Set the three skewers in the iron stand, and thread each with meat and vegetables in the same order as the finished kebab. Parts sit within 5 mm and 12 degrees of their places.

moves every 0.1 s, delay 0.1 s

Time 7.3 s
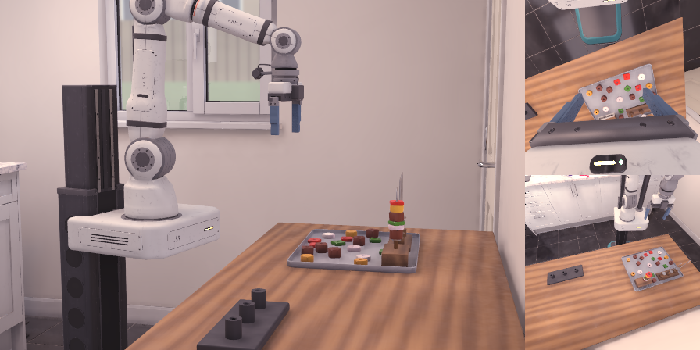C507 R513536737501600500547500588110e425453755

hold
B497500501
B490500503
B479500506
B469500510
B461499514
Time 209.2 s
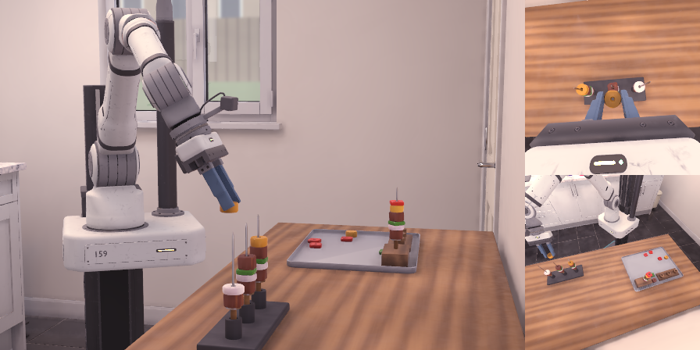C507 R488555570548587488477500403030e428477659

R519504497
R513509498
R506512499
R501512500
R500512501
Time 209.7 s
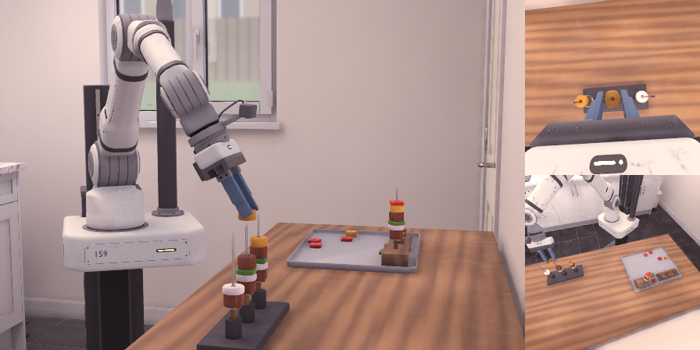C507 R494559569549587488477500403030e431480657

R500513500
R500519500
R500524500
R499525501
R499522501
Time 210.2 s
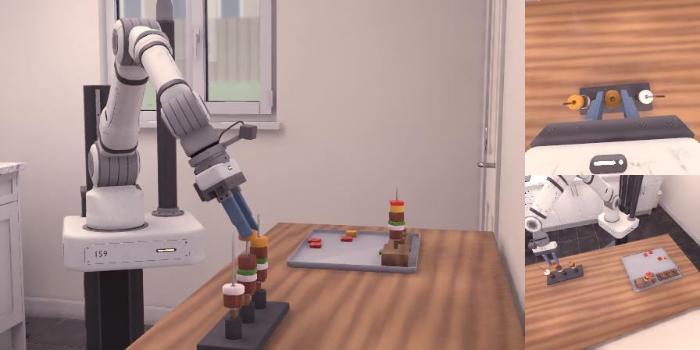C507 R494570569549587488477500403030e432483654

R499516500
R500510500
hold
R500501501
hold
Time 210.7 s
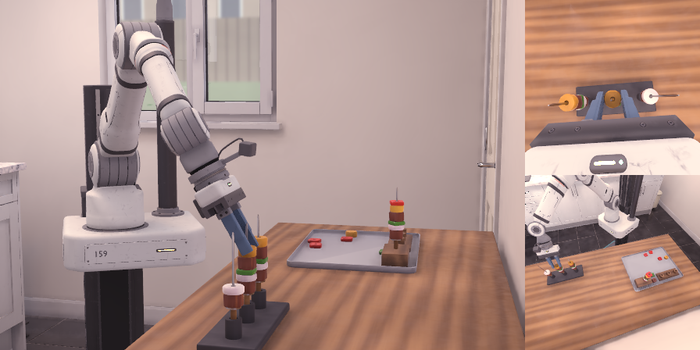C507 R494574569549586488477499403030e433484653

hold
R500501500501500500515
hold
hold
hold
hold
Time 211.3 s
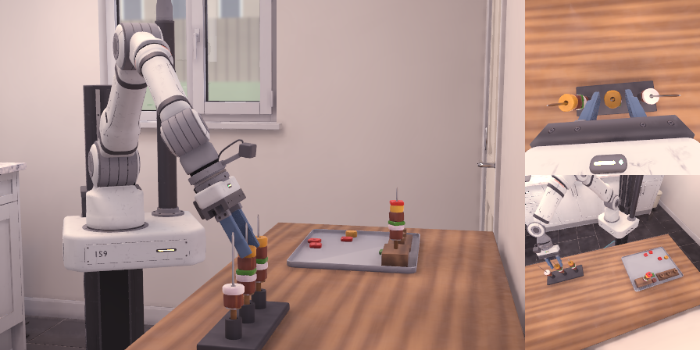C507 R494574569549587489477500403045e433484653

hold
R497498501
R490494503
R480489506
R470484511500499500500
R473483523500496500500
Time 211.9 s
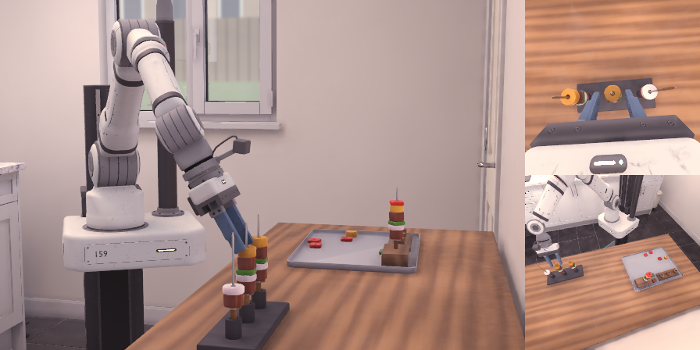C507 R488572571549587489477500403045e428480656

R486487541500491500500
R503493554500487500500
R513498558500485500500
R517500558500485501500
R519501558501485501500
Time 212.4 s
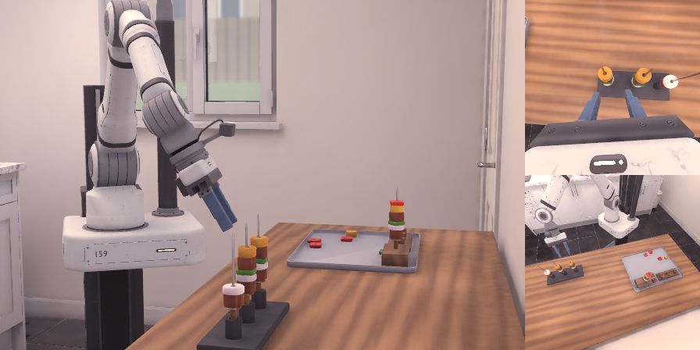C507 R486567594550586497495499400045e426469670

R519501558501485500500
R518501557501485500500
R518501557500485500500
R519501557500485500500
R520503557501485500500
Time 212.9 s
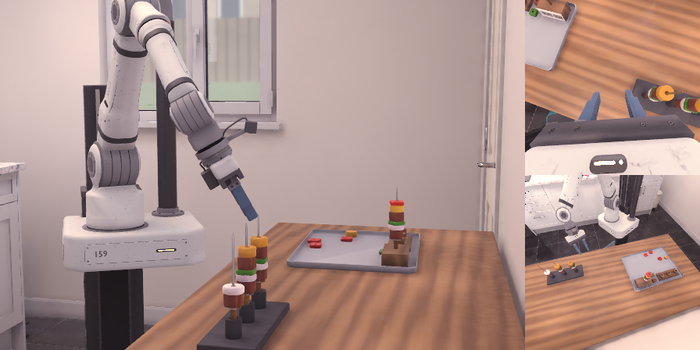C507 R495568623549587510522499402045e428463683

R521504555501485500500
R522506555501485500500
R522507555500485500500
R522508555500485500500
R523508554501485499500
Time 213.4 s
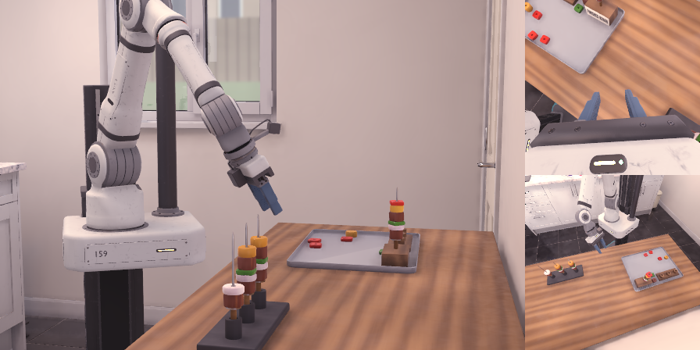C507 R506571652544587523547499412045e432461691

R524509553501485499500
R524510553501485500500
R524510553500485500500
R525511552500485500500
R525512551501486500500
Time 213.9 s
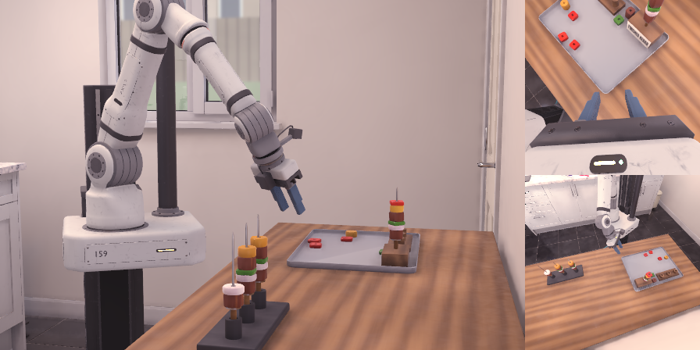C507 R518576680536587534568500427045e441463697

R525512551501486500500
R525512551501486500500
R526512551500485499500
R526514551500485499500
R526514550501485500500
